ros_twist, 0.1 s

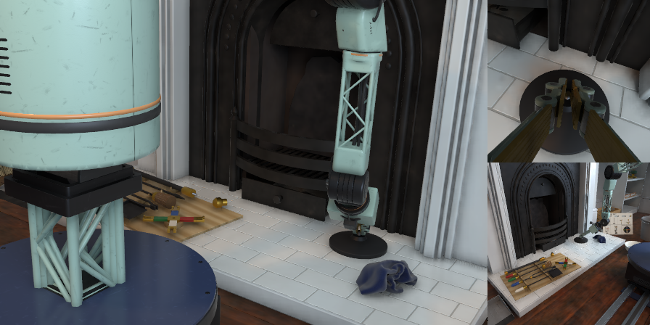R 884 -156 113, 75 19 -63, 26 -97 1, 9. Base. Camera -618 -772 794, 79 54 -30, 57 -82 3

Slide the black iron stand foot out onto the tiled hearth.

twist: {linear: {x: -0.069, y: 0.035, z: 0.000}, angular: {x: 0.00, y: 0.00, z: 0.00}}
gripper: {position: 0.000}
cmd_vel: {linear: {x: 0.000, y: 0.000}, angular: {z: 0.00}}
